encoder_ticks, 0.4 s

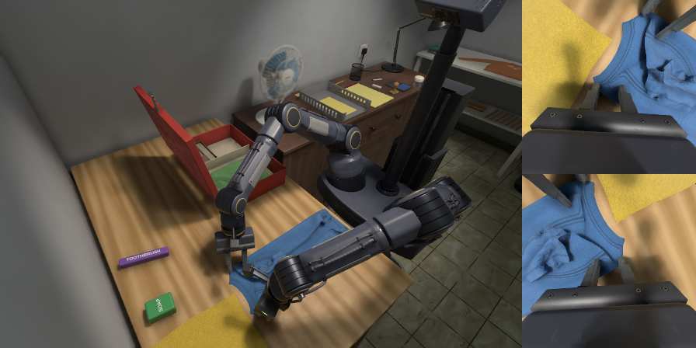R joints -4 60 9 59 -15 55 -50, 650 -68 18, 13 28 -95, 91 -42 0, 34. L joints -5 61 7 56 -13 57 -52, 659 71 18, 13 -28 -95, -90 -43 0, 35. Torso joints 421. Base. Camera 887 339 802, -46 -59 -66, -80 60 2
1997,2726,2145,2725,1880,2672,1475,34,1992,2744,2129,2683,1899,2696,1461,35,421,0,0,2048

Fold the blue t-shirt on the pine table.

1996,2724,2145,2732,1880,2667,1477,26,1992,2741,2128,2694,1899,2688,1464,26,421,0,0,2048
